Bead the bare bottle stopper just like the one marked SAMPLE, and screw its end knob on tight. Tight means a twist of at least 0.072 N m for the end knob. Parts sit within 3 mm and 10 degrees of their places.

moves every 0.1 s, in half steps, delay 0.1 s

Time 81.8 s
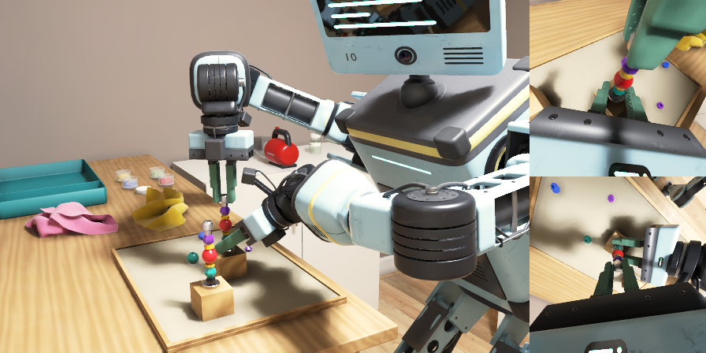C514 R481571486500600499590500456017e484521564 L479595488426558533542502591029e550556399

R500500500502608501500
R500500500502610501500
R500500500500610500500e515472500
R500498500500610500500
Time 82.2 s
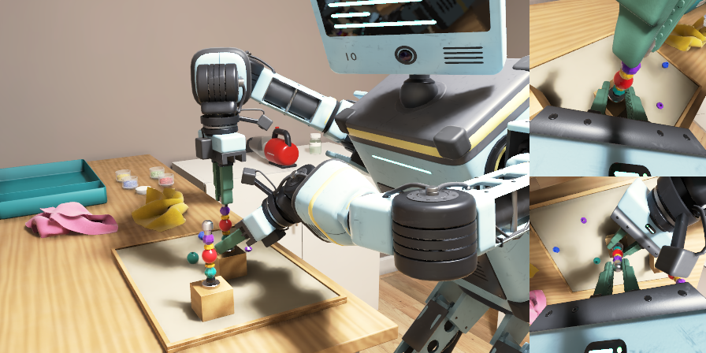C514 R480571486500600499528499404017e487516564 L479595488426558534542501591029e550556399

R500498500500610500500
R500498500500608500500
R500498500500610500500
R502498501502610501500e520468493
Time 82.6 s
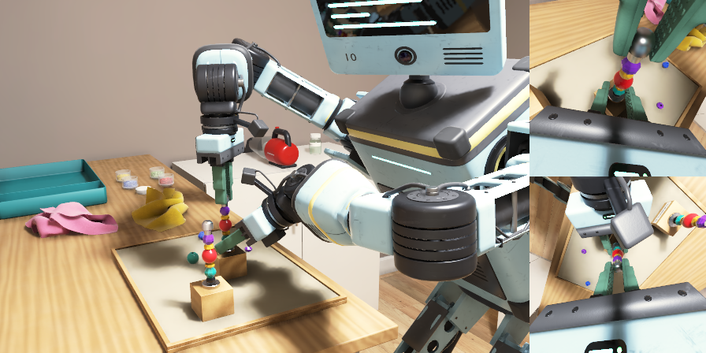C514 R480571486500600499448499414017e490511563 L479595488426558534542501591029e550556399

R500498500502610501500
R500498500500608500510
R500498500500578500500
R500498500500534500500
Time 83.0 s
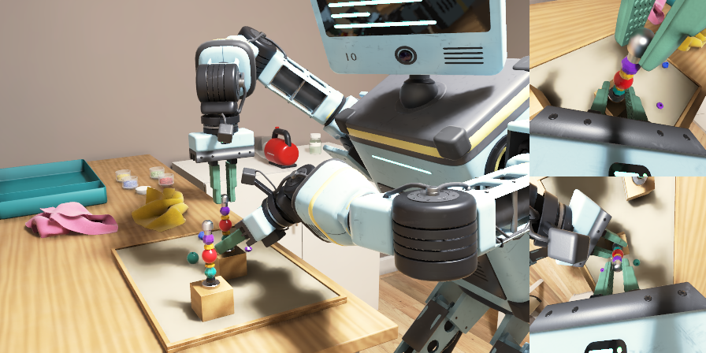C514 R481571486499600499404499471027e494505562 L479595488426558534542501591029e551556399

hold
R500502500500498500500
R500502500500466500500e482524506
R500500500500422500500e467546510
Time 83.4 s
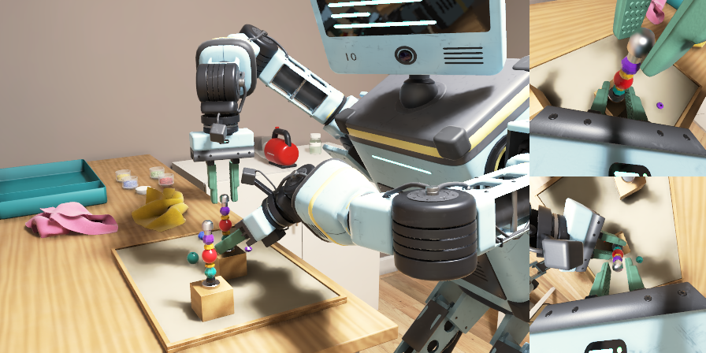C514 R481571486499600499406499465027e492507562 L479595488426558533542501591029e550556399

R499500502500396500500
R499500502500390500500
R500500500502390501500
R500500500502390501500
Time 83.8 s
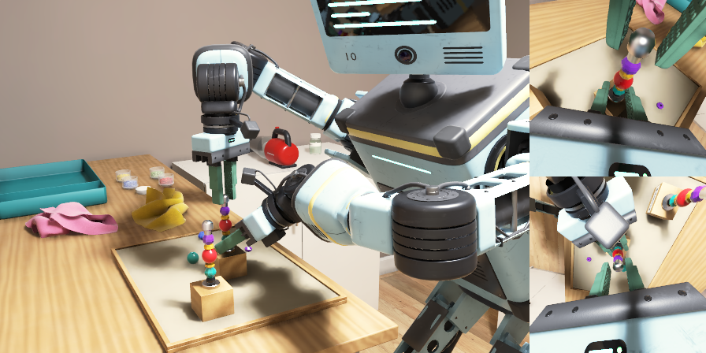C514 R481571486499600500461500408027e487515563 L479595488426558533542501591029e551556399

R500500500500392500500e488522502
R500502500500390500500
R500500500500390500500
R500500500500390500500e492518499
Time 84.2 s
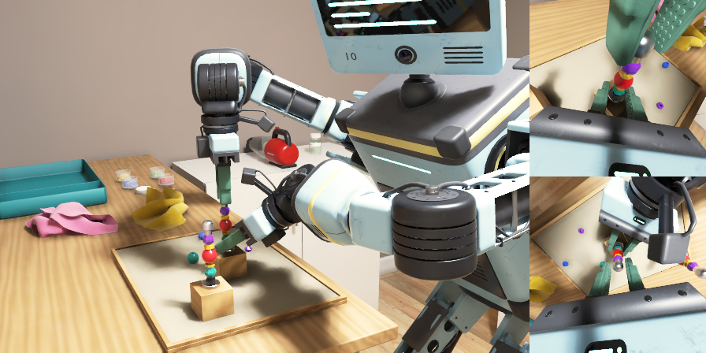C514 R481571486500600500542500409027e484520564 L479595488426558533542501591029e551556399

R500500500500392500500
R500500500500390500500
R500502500500390500500
R500500500500390500500e494514498
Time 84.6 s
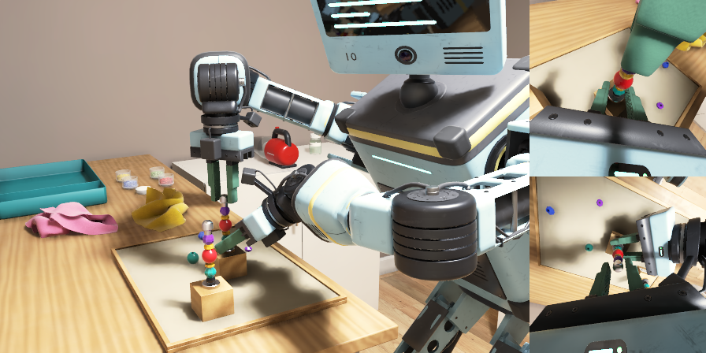C514 R480571486499600500595500469027e482525563 L479595488426558533542501591029e550556399

R501500498500390500500
R500500500500390500500
R500502500500390500500
R500500500500390500500
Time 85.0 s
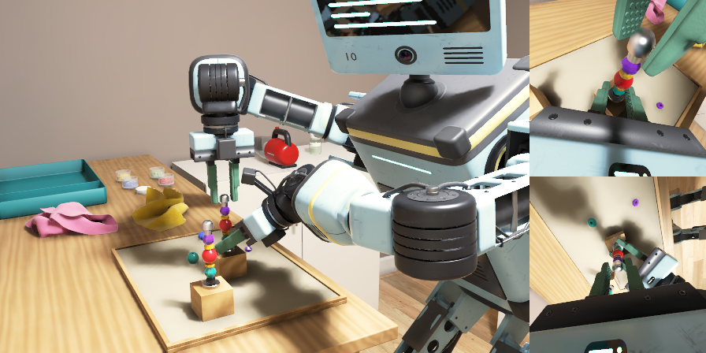C514 R481571486500600499587501550027e481529563 L479595488426558533542501591029e550556399

R500500500502392501500e497510497
R500500500502390501500
R500500500500388500500
R500500500500390500500
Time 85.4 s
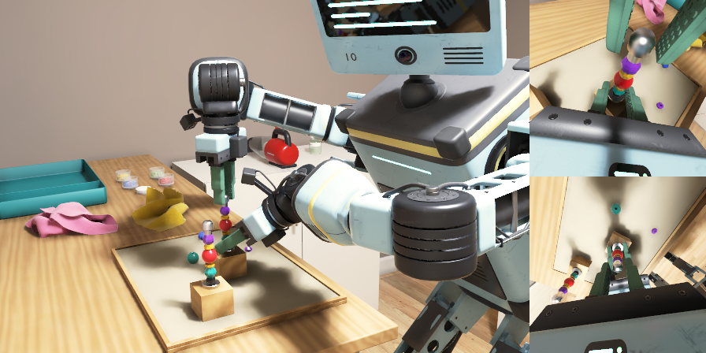C514 R481571486499600499521501598027e480532562 L479595488426558534542501591029e551556399

R500500500500390500500e497510497
R500500500500390500500
R500500500500390500500
R500502500502390501500
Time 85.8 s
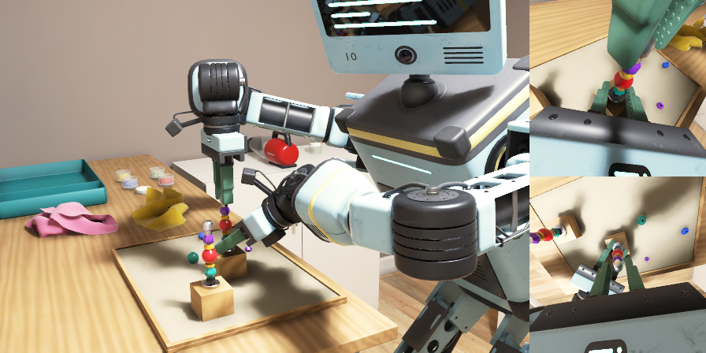C514 R481571486500600499442500582027e479535562 L479595488426558534542501591029e551556399

R500500500502390501500
R500500500500392500500e498508499
R500500500500422500500
R500500500500468500500
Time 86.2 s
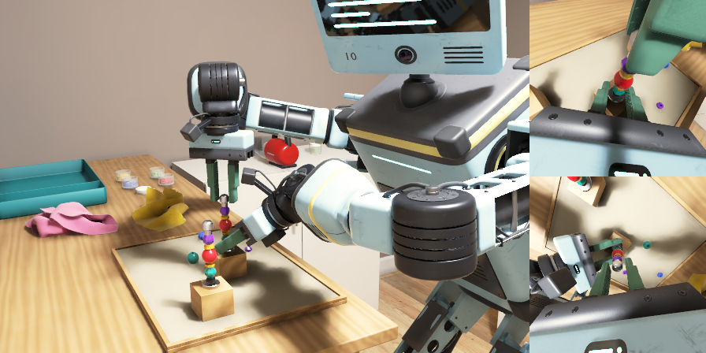C514 R480571486499600499402500522027e479538561 L479595488426558533542501591029e551556399

hold
R500500500500500500500
R500500500500500500473
hold
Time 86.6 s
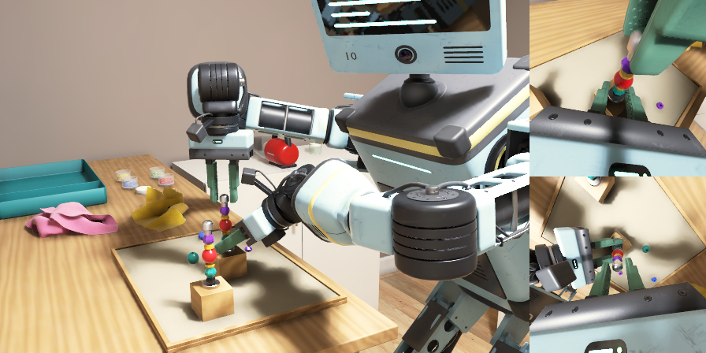C514 R481571486500600499402500519024e479538561 L479595488426558534542501591029e551556399

hold
hold
R500500500500502500500
R500500500500534500500e504482502
R500500500500578500500e508464506
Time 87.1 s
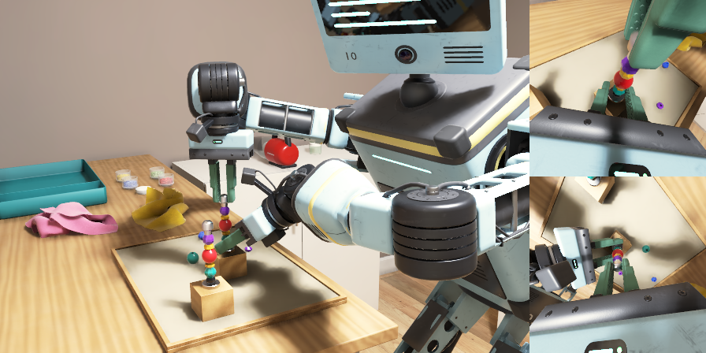C514 R481571486500600499403500522017e479536561 L479595488426558534542501591029e551556399

R500500500500602500500
R500500500500608500500
R500500500500610500500e504486506
R500500500500610500500
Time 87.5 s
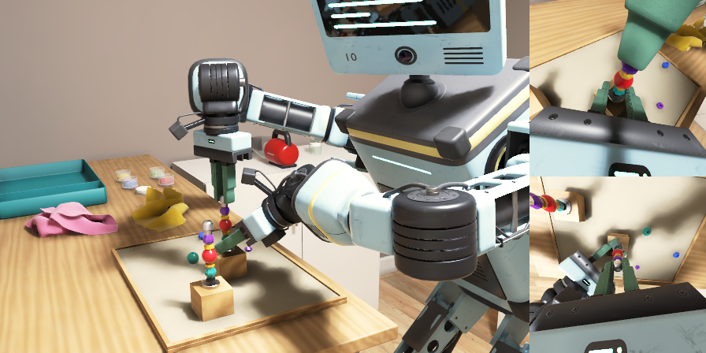C514 R481571486499600500445500583017e480531562 L479595488426558534542501591029e551556399

R500500500500610500500e506482502
R500500500500610500500
R500500500500610500500
R500500500500610500500e507480505
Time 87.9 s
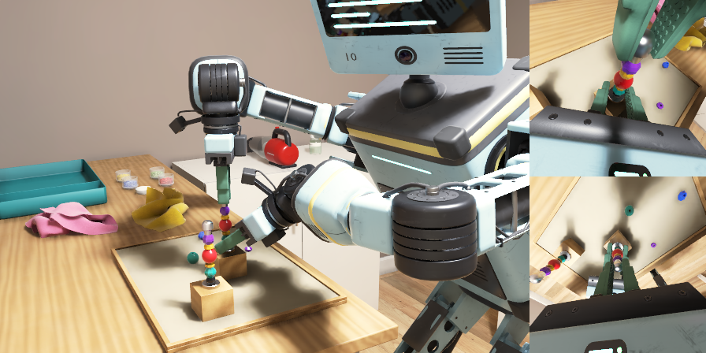C514 R481571486500600500525500597017e481528563 L479595488426558533542501591029e550556399

R500500500500610500500
R500500500499612502500
R500500500499608502500
R499500502500606500500
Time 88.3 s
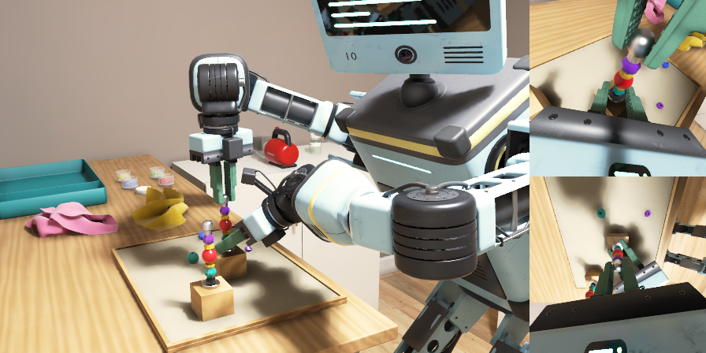C514 R481571486499600500588500547017e483524563 L479595488426558533542501591029e550556399

R499500502500606500500
R500500500500610500500
R500500500499610502500
R500500500499610502500e513474501
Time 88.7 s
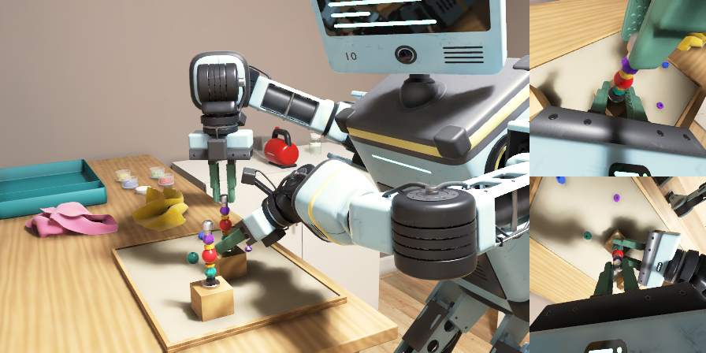C514 R481571486500600500595500468017e484521564 L479595488426558533542501591029e550556399

R500500500500610500500
R500500500500610500500
R500500500500610500500e513474499
R500500500500610500500
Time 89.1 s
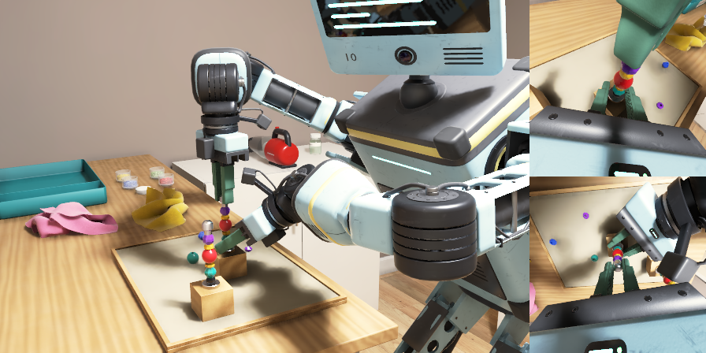C514 R481571486500600499540500408017e487516564 L479595488426558533542501591029e550556399

R500500500500610500500
R500500500500610500500
R500500500500610500500e518470494
R500500500500610500500
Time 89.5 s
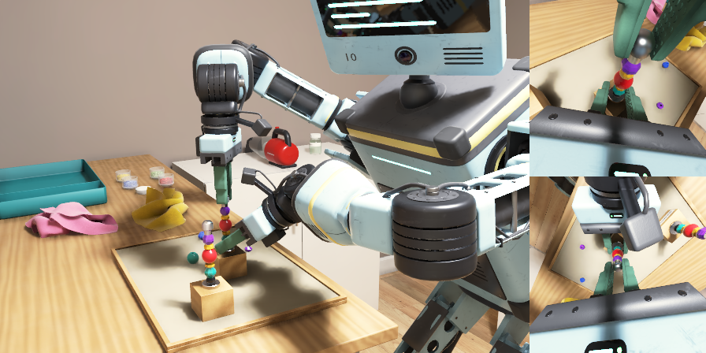C514 R481571486499600500459499409017e490510563 L479595488426558533542501591029e550556399

R500500500500610500500
R500498500500608500510
R500498500500580500500
R500500500500536500500
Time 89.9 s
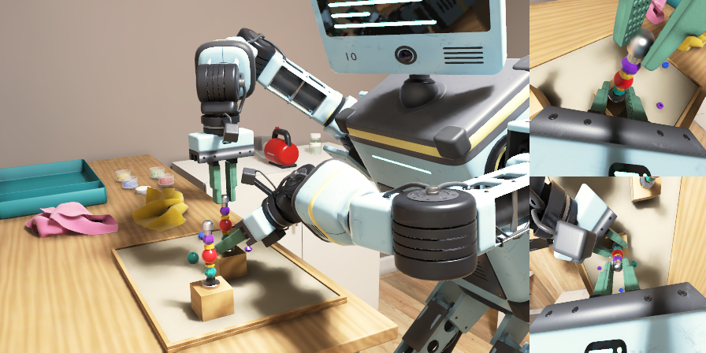C514 R481571486499600500406499466027e493505562 L479595488426558534542501591029e550556399

R500500500500480500500e487518505
R500500500500430500500e465552511
R500502500500402500500e459566511
R497502501500394500500
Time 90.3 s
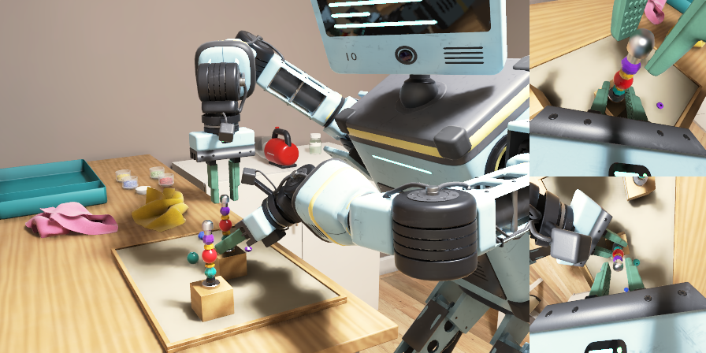C514 R481571486499600500418499443027e488514563 L479595488426558533542501591029e551556399

R500500500500392500500
R500500500500394500500
R500500500502394501500
R500500500500392500500
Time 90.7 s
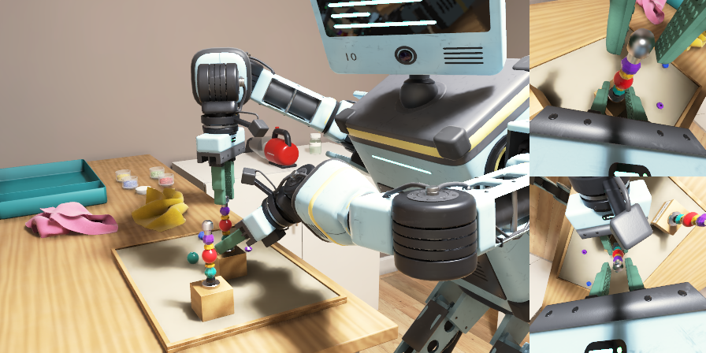C514 R481571486500600500484499401027e484520564 L479595488426558533542501591029e550556399

R500500500500392500500
R500500500500394500500
R500500500500394500500e496508498
R500502500500394500500
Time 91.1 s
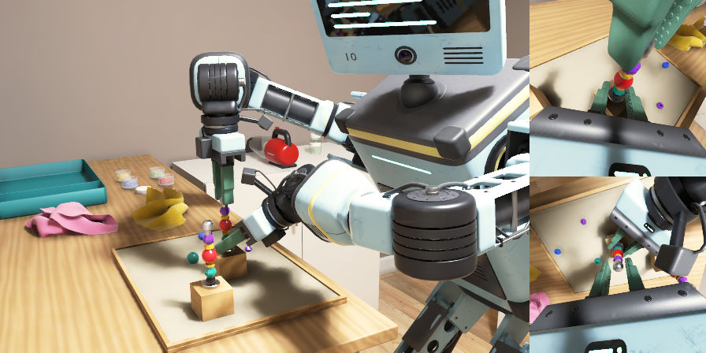C514 R481571486500600500561500421027e483524563 L479595488426558533542501591029e551556399

R500500500500392500500
R500502500500392500500e494516498
R500500500500394500500
R500500500500394500500
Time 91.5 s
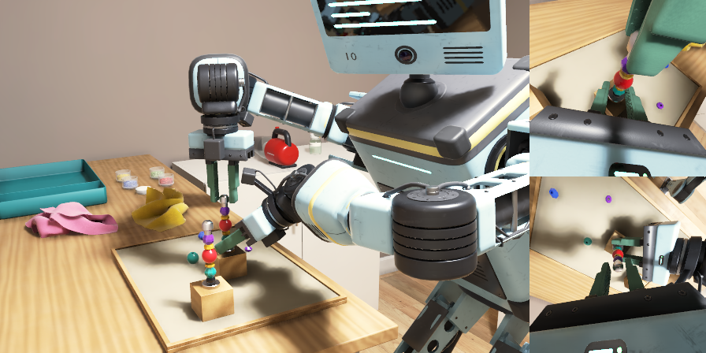C514 R481571486500600500599500489027e481528563 L479595488426558534542501591029e551556399

R500500500500392500500
R500500500500394500500e496512498
R500500500500392500500
R500500500500392500500
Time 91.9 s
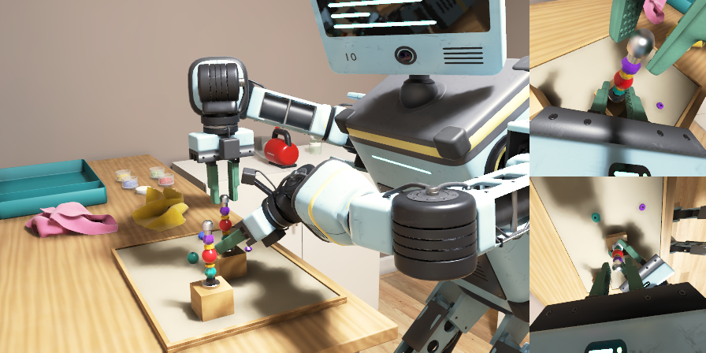C514 R481571486500600499576501565027e480531562 L479595488426558533542501591029e551556399

R500500500500394500500
R500500500500394500500e497510497
R500500500502394501500
R500500500502392501500e502494501
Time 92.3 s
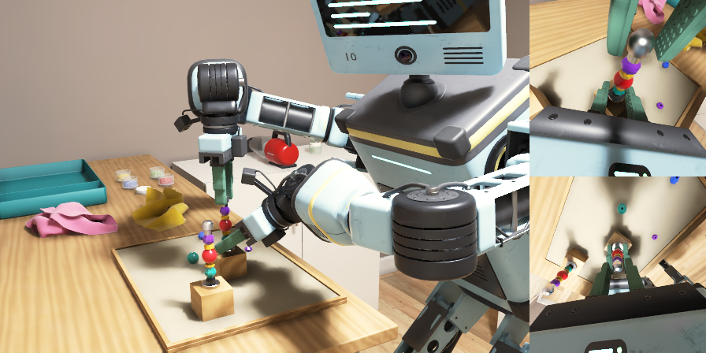C514 R480571486500600499506501600027e480534562 L479595488426558533542501591029e551556399

R500502500500394500500e503490503
R500500500500394500500
R500500500500394500500
R500500500500394500500
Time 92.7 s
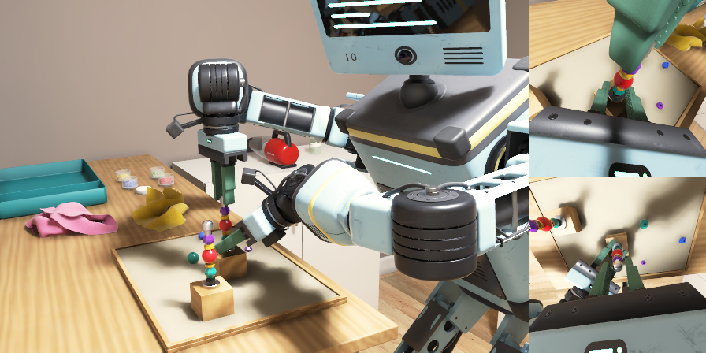C514 R481571486499600500432500573027e479535562 L479595488426558533542501591029e550556399

R500500500500422500500
R501500498500464500500
hold
hold
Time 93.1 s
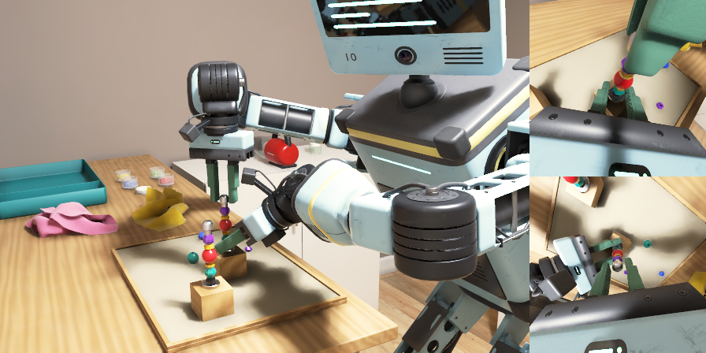C514 R481571486500600499406500535027e479537561 L479595488426558534542501591029e550556399

R500500500500500500473
hold
hold
hold
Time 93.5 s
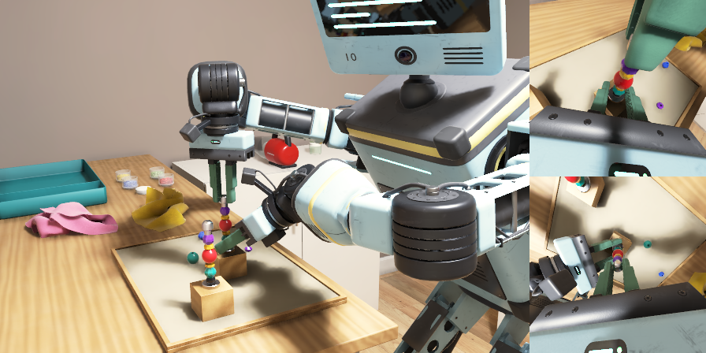C514 R481571486500600499406500535016e479537561 L479595488426558534542501591029e550556399

hold
R499500502500528500500e503486503
R499500502500574500500
R500500500500602500500
R500500500500610500500
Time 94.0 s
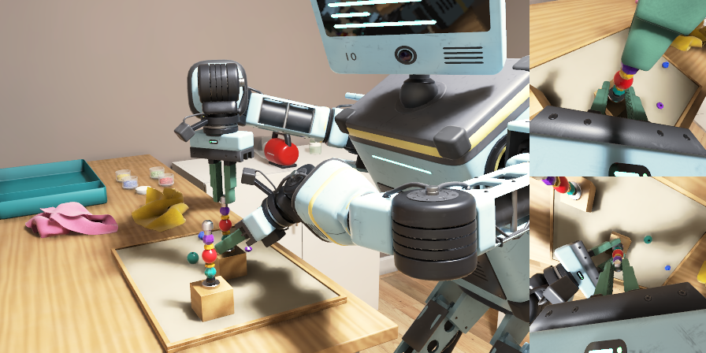C514 R481571486500600499425500566016e480534562 L479595488426558534542501591029e550556399

R500500500500610500500
R500500500500608500500e506480502
R500500500500610500500
R500500500500610500500
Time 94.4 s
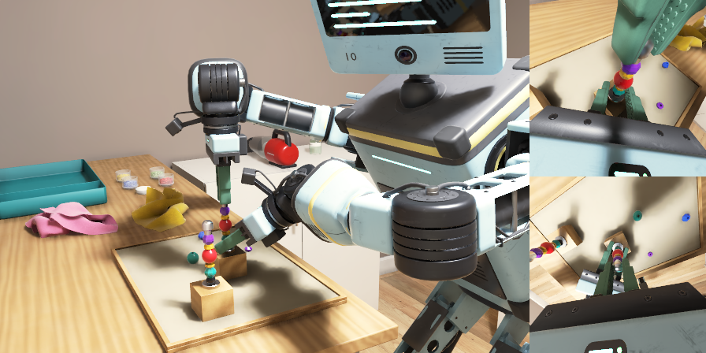C514 R481571486499600500498500600016e480531562 L479595488426558534542501591029e551556399

R500500500500610500500
R500500500500610500500e507480505
R500500500500608500500
R500500500500610500500
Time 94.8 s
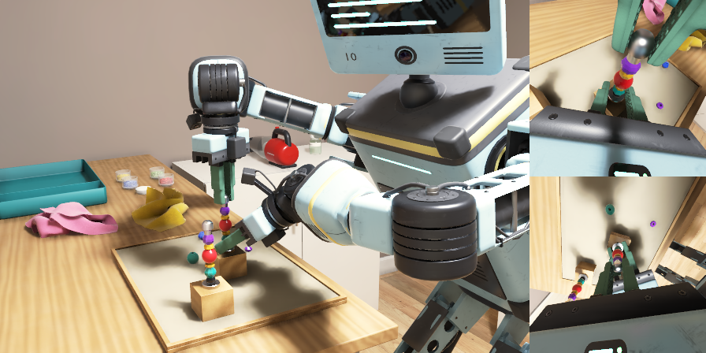C514 R481571486499600500572501569016e482527563 L479595488426558534542501591029e550556399

R500500500500610500500e507480503
R500500500500610500500
R500500500500608500500
R500498500500610500500e510476502
